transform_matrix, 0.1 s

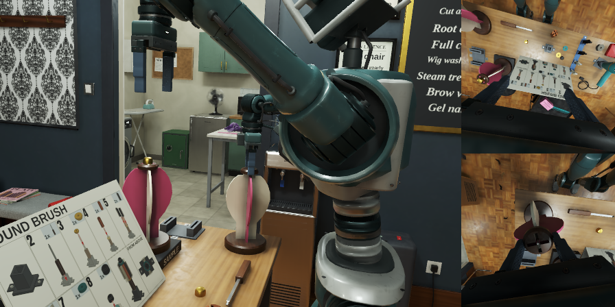R 297 -324 1065, 0 -1 -100, -34 94 -1, 56. L 414 118 1319, 1 -1 -100, 0 100 -1, 110. Base. Camera 59 831 1333, 25 -95 -18, -96 -26 5
right matrix: -0.941 -0.339 -0.001 0.297 -0.339 0.941 -0.010 -0.324 0.004 -0.009 -1.000 1.065; gripper: 0.056
left matrix: -1.000 -0.001 0.007 0.414 -0.001 1.000 -0.008 0.118 -0.007 -0.008 -1.000 1.319; gripper: 0.110
base: 0.000 0.000 0.000

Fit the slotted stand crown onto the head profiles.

right matrix: -0.941 -0.338 -0.005 0.296 -0.338 0.941 -0.006 -0.324 0.007 -0.003 -1.000 1.062; gripper: 0.047
